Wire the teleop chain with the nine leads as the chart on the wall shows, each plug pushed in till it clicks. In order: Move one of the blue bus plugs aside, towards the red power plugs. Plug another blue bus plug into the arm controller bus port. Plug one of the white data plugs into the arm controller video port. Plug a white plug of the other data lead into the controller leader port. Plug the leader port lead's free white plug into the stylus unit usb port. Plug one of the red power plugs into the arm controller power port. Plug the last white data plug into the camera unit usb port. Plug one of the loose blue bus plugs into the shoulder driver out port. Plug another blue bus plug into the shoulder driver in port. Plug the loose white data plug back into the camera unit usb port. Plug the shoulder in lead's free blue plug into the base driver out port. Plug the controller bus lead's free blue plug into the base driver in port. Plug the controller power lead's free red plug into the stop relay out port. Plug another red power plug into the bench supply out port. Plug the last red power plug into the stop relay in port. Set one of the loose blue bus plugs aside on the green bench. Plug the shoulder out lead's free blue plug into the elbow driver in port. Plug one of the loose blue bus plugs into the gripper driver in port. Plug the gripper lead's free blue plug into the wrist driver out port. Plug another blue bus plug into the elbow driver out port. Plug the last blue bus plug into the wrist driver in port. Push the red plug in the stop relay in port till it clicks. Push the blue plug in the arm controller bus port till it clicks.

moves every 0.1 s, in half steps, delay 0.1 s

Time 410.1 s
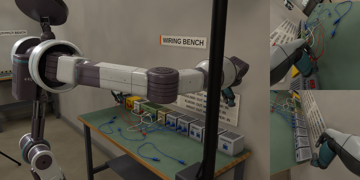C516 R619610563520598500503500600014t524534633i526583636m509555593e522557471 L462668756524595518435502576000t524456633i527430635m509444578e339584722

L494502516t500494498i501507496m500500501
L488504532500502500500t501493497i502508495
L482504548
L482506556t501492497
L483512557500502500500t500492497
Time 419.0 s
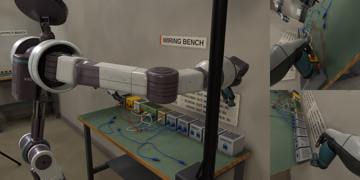C516 R619609563520598500503500600014t524534633i526583636m509555593e522557471 L458667767548584525453500588014t524466633i526417635m509446593e335588720

L542486380496550508500
L548488371495556511500
L551488369497558509500
L553490368497558509500
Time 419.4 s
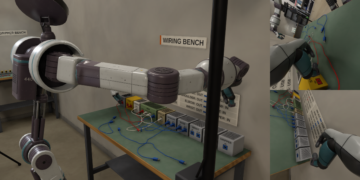C516 R619610563520598500503500600014t524534633i526583636m509555593e522557471 L466664742548587507486500599014t524466633i526417635m509446593e340588721

L550492367498556511500
L552494366501556512500
L552498366502558511500
L553500365502558511500e611506483
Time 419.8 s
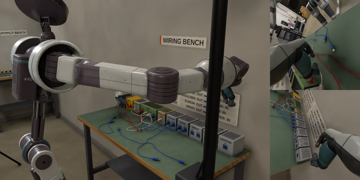C516 R619610564520598500503500600014t524534633i526583636m509555593e522557471 L476663714542590489525500597014t524466633i526417635m509446593e357591720

L553502365502558511500e619504475
L553504365504556509500e623506467
L552508363504556509500e625510459
L552510366506556508500
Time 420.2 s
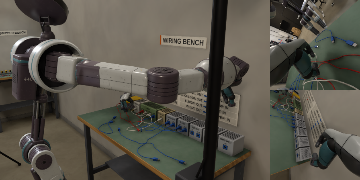C516 R619610563520598500503500600014t524534633i526583636m509555593e522557471 L486664687530593477560500580014t524466633i526417635m509446593e379592716

L551508369506556508500
L546506379506550506500
L539508394505542504500
L528508420505532504500
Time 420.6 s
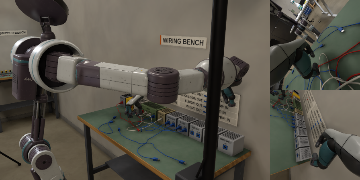C516 R620610563520598500503500600014t524534633i526583636m509555593e522557471 L496666661516595472585501552014t524466633i526417635m509446593e404594705

L521504445504522502500
L511500471503512501500
hold
hold
